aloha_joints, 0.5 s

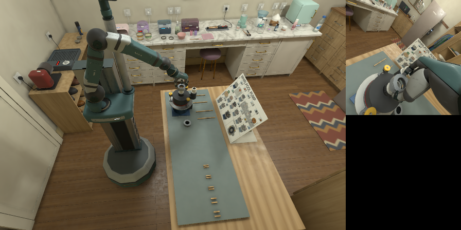R joints -97 15 111 17 0, -21 542 1134, 0 0 -100, -12 99 0, 32, tips 15 14 124, 15 77 126, 6 45 63. Torso joints 720. Base. Camera 852 393 1921, -62 6 -78, 11 99 0
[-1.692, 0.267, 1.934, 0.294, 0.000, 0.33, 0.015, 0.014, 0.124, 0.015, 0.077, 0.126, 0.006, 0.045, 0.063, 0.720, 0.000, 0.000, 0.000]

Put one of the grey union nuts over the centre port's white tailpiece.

[-1.692, 0.283, 1.948, 0.264, 0.000, 0.18, 0.016, 0.028, 0.122, 0.016, 0.063, 0.123, 0.006, 0.045, 0.063, 0.720, 0.000, 0.000, 0.000]
